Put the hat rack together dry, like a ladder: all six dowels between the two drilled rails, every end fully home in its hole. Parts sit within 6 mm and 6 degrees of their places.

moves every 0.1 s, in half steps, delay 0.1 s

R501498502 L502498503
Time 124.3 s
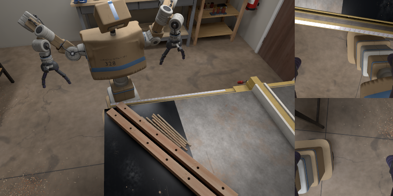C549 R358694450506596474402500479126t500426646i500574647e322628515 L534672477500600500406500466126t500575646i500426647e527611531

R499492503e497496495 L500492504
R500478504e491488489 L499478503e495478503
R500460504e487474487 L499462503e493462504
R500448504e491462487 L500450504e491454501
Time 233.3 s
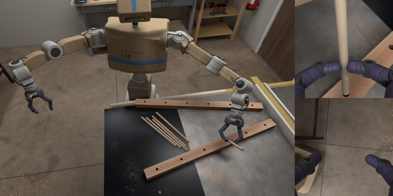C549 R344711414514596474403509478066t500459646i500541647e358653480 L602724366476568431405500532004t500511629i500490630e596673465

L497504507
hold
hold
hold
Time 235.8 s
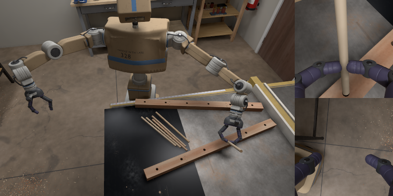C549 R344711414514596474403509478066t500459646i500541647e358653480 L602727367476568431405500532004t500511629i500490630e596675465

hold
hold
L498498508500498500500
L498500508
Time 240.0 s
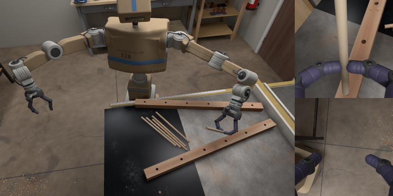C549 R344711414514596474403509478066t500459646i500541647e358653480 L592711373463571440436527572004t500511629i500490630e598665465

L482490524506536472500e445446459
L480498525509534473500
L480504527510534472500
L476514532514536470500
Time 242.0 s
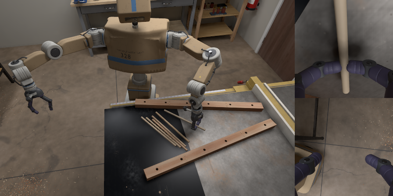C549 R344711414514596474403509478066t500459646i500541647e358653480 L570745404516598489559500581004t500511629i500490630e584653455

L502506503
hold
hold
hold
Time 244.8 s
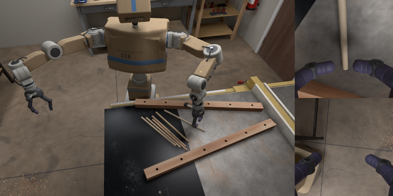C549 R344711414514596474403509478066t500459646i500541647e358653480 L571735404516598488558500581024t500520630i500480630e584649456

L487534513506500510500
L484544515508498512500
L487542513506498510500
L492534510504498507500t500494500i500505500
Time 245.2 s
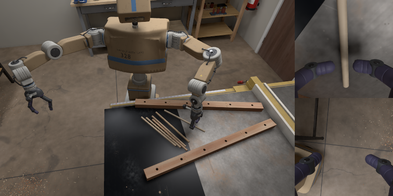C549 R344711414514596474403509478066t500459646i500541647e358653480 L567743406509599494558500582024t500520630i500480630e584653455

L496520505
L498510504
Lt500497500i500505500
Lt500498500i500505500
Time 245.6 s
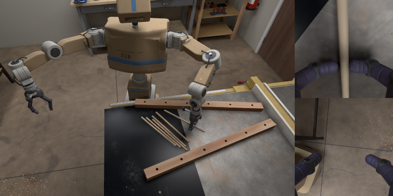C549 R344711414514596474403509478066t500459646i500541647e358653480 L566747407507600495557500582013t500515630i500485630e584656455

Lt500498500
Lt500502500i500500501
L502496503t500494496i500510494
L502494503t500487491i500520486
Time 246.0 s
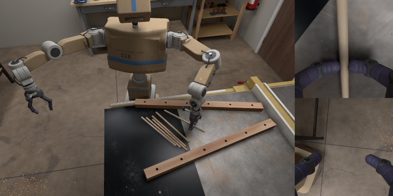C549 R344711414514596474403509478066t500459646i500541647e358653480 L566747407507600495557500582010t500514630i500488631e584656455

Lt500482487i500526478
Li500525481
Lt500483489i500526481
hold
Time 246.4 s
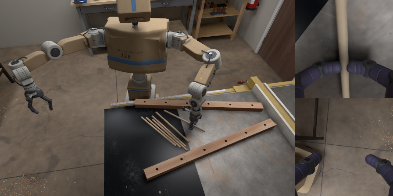C549 R344711414514596474403509478066t500459646i500541647e358653480 L567747407507600495557500582005t500511628i500490629e584656455

hold
Li500526480
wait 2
Le498512497
L501496502
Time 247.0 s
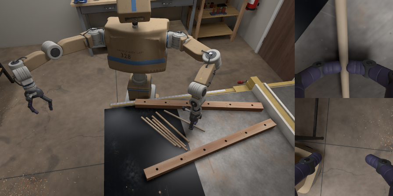C549 R344711414514596474403509478066t500459646i500541647e358653480 L567747407507600495557500582005t500511628i500490629e584656455

L501494502
L499486503
L499472503
L503458501499500503500e497470502
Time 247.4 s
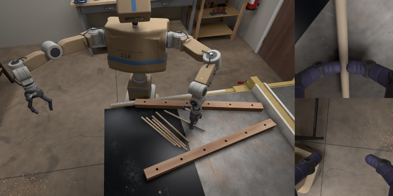C549 R344711414514596474403509478066t500459646i500541647e358653480 L566745407507600495557500582004t500511628i500490629e584656455

L507446493497494509500e503462508
L511440481492486517500e514470515
L517442468490478528500e525484520
L523450459488472536500
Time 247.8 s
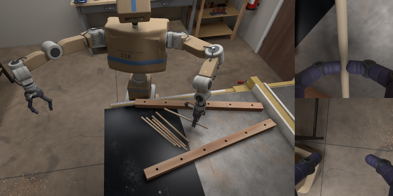C549 R344711414514596474403509478066t500459646i500541647e358653480 L568734404499600491551508586004t500511628i500490629e587650458

L530458450488466541500
L533464448489460543500
L533470448492458543500
L536472448493454545500
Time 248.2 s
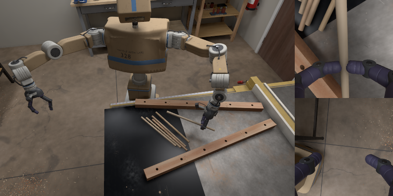C549 R344711414514596474403509478066t500459646i500541647e358653480 L572727394477596482527524593004t500511628i500490629e592651461

L538476452496452543500
L538480456500452540500t500484489i500527479
L536484460500450538500e478526481
L538486464498448534500e489530490
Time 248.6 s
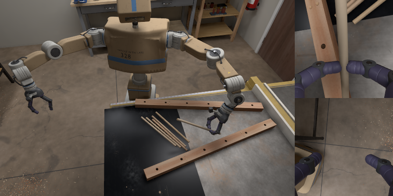C549 R344711414514596474403509478066t500459646i500541647e358653480 L580722382456583467481527594004t500511628i500490629e589655458

L539488468497446533500e501530497
L537490472497444533500e508530505
L533494477498446530500e537530528
L529494482495448529500e558544550
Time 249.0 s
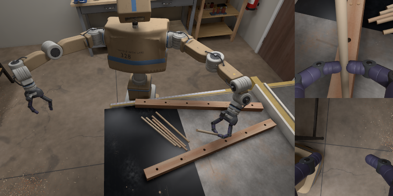C549 R344711414514596474403509478066t500459646i500541647e358653480 L588720374454572448441519579004t500511628i500490629e589661458

L527488483491448530500e568558568
L529482486487448528500e564564570
L524480489486454526500
L518480491486460523500
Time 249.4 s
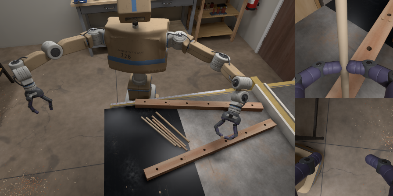C549 R344710414514596474403509478066t500459646i500541647e358653480 L593718369461561431416509554004t500511628i500490629e603671471

L510486494487470518500
L505490497490480511500
L500494500494490506500
L499494503
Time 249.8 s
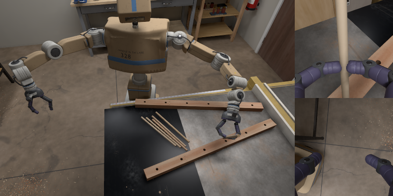C549 R344711414514596474403509478066t500459646i500541647e358653480 L597716367472551418405500533004t500511628i500490629e608678479

hold
hold
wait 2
L497498502
L495498503
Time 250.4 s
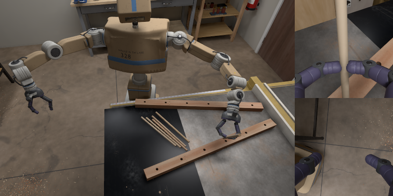C549 R344711414514596474403509478066t500459646i500541647e358653480 L597715367472550418405500532004t500511628i500490629e608678480

hold
hold
hold
L506502501502500499500
L513506499506500498500
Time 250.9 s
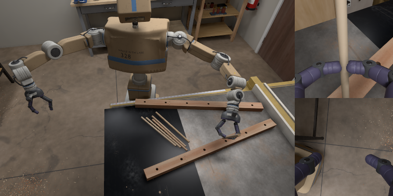C549 R344711414514596474403509478066t500459646i500541647e358653480 L597716367472550418405500532004t500511628i500490629e608678480

L519510497509500496500
L521510496511500495500
L516512499509500496500
L508510502
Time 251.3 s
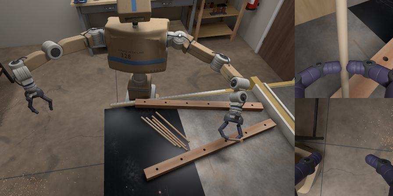C549 R344711414514596474403509478066t500459646i500541647e358653480 L601719366473556422405500532004t500511628i500490629e605677475

L504510502
L500510500502498499500t500484490i500527478
L497510499
L496508498
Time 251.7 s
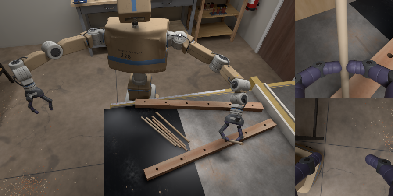C549 R344711414514596474403509478066t500459646i500541647e358653480 L602722365474558423405500532004t500511629i500490629e604676473

L498506501
L499502503
L499500506
hold
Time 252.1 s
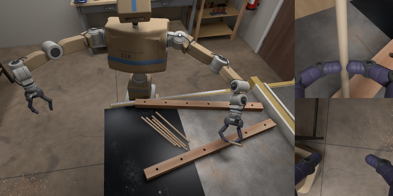C549 R344711414514596474403509478066t500459646i500541647e358653480 L602723365474558423405500532004t500511629i500490629e603677472

hold
hold
L498496504494500502500
L499494506491502504500
L501492509483502506500
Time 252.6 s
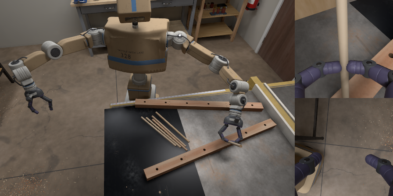C549 R344711414514596474403509478066t500459646i500541647e358653480 L601723365474556421405500532004t500511629i500490629e603678473

L503490512477500508500
L505490518469500511500
L505490523463500512500
L506490525461500513500
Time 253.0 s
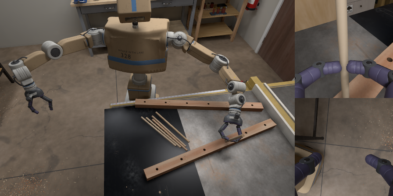C549 R344711414514596474403509478066t500459646i500541647e358653480 L602721367470540413405500532004t500511629i500490629e607683481

L505492526463500512500
L505494523467500512500
L506496520470500509500
L504496517477500508500
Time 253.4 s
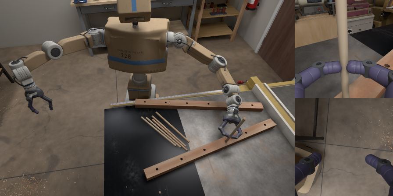C549 R345711414514596474403509478066t500459646i500541647e358653480 L604720371468515406405500532004t500511629i500490629e609691490

L503498515481500507500
L500498512489500505500
L501500509494500502500
hold
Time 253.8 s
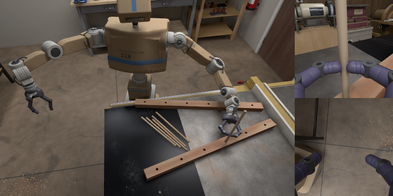C549 R345711414514596474403509478066t500459646i500541647e358653480 L604720373468504405405500532004t500511629i500490629e607697492

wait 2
L499496503
L500494504
L500490504498498501500
L499490506
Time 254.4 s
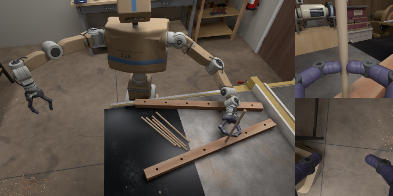C549 R344711414514596474403509478066t500459646i500541647e358653480 L604720374468503405405500532004t500511629i500490629e607697492

L499494506
L500500504
L499502503
L498502504
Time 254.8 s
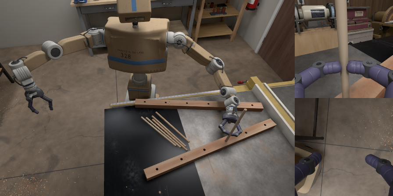C549 R345711414514596474403509478066t500459646i500541647e358653480 L605719374468502405405500532004t500511629i500490629e607697493

hold
hold
Li500527477
hold
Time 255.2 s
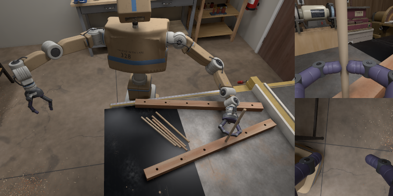C549 R344711414514596474403509478066t500459646i500541647e358653480 L605720374468502405405500532004t500511629i500490629e607698493

hold
L499502503503500498500
L500504504507500496500
L500510504508500497500
L500516504506500498500
L500522504
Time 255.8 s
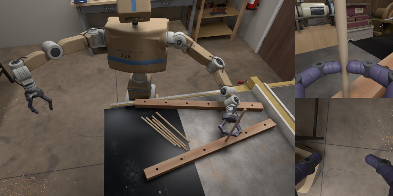C549 R344711414514596474403509478066t500459646i500541647e358653480 L605720374468505405405501532004t500511629i500490629e607696493

L500528504
L500534504t500483488i500526479
L500540504
L500544507
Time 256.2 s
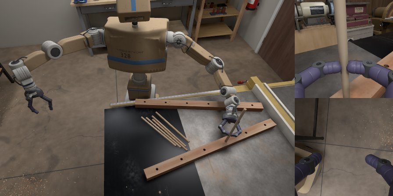C549 R344711414514596474403509478066t500459646i500541647e358653480 L605721374468505405405501532004t500511629i500490629e607697492

L502542506
L502540506
L499536506
L500534507
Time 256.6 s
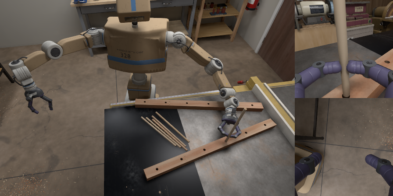C549 R344711414514596474403509478066t500459646i500541647e358653480 L605724374468506405405501532005t500511629i500490630e605698491

hold
L500526504
L500526504
hold
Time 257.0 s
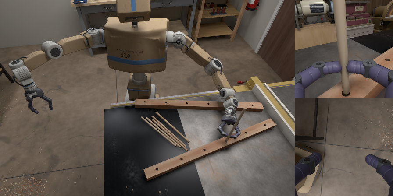C549 R344711414514596474403509478066t500459646i500541647e358653480 L605725374468506405405501532005t500511629i500490630e605699491

L500524507
L500518507
L499510506
L500502504
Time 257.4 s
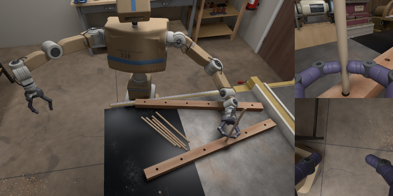C549 R344711414514596474403509478066t500459646i500541647e358653480 L605725375469506405405501532005t500511629i500490630e605699491

L500494504
hold
hold
L499494506
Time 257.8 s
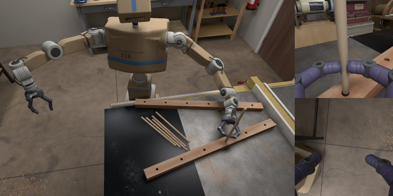C549 R345711413514596475403509478066t500459646i500541647e358653480 L605725374468508405405500532005t500511629i500490630e606698492

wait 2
L499496503
hold
L499496503
L501496502
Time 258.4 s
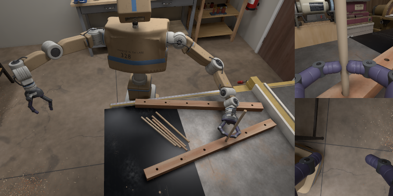C549 R345710414514596474403509478066t500459646i500541647e358653480 L605725375468507405405500532004t500511629i500490630e606698493

hold
L499496503
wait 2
L498494504
L498490504
L498490504e504490495
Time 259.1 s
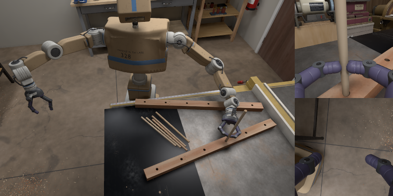C549 R345711414514596474403509478066t500459646i500541647e358653480 L605724375468507405405500532004t500511629i500490630e606698493

L498490504500502500500
hold
hold
hold
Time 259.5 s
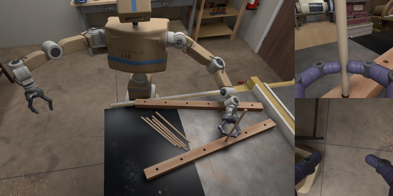C549 R345711414514596474403509478066t500459646i500541647e358653480 L605723375468507406405500533004t500511629i500490630e607696493

L500490504
L500484504
L498478504
L497474502
L499474503
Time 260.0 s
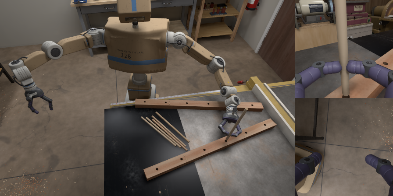C549 R345711414514596474403509478066t500459646i500541647e358653480 L605721375468507406405500532004t500511629i500490630e608695494

L499478503
hold
hold
hold
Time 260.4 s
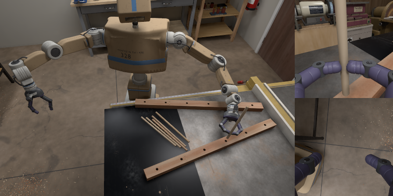C549 R345711414514596474403509478066t500459646i500541647e358653480 L605717375468507406405500532004t500511629i500490630e610693494

L496494500504500500500
L492494498511500498500
L486492493522500493500
L482492487531500489500
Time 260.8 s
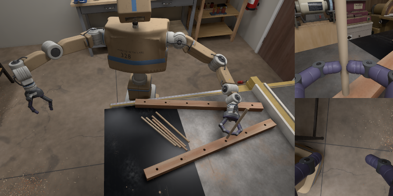C549 R345711414514596474403509478066t500459646i500541647e358653480 L604717374468513406405499532004t500511629i500490630e610691494

L480490484536500486500
L478492484539498487500
L479490485539498487500
L479490485536500489500
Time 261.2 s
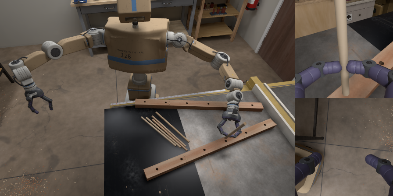C549 R345711414514596474403509478066t500459646i500541647e358653480 L600717370471539413405500531004t500511629i500490630e611683489

L485492491527502490500
L488494496517500494500
L494494502509500496500
L497496502
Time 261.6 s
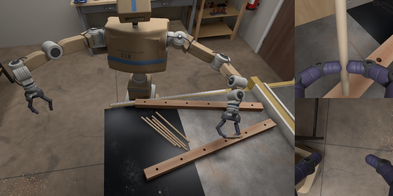C549 R344711413514596475403509478066t500459646i500541647e358653480 L597717368473554420405500532004t500511629i500490630e607679479

hold
hold
L507502500504500500500
L513506499511500498500
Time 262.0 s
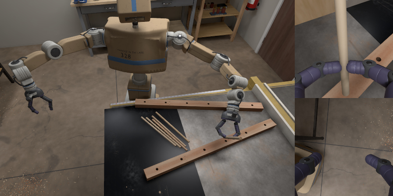C549 R344711414514596474403509478066t500459646i500541647e358653480 L597717368473556421405500532004t500511629i500490630e607678478

L518508498516500495500
L518510498519500493500
L513510499516498495500
L508510502509498496500
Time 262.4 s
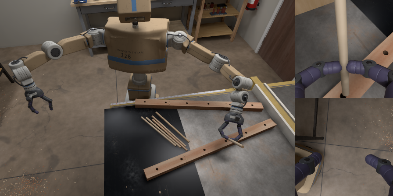C549 R344711414514596474403509478066t500459646i500541647e358653480 L601720367475565428405499532004t500511629i500490630e602674471

L502512503
L499510503
L498510501
L496508498
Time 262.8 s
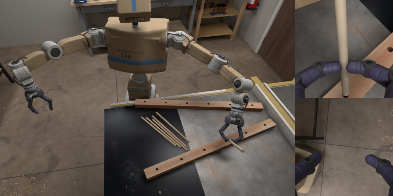C549 R344711414514596474403509478066t500459646i500541647e358653480 L602723366476567430405500531004t500511629i500490630e599672467

L496504500
L496502505
hold
L499498506
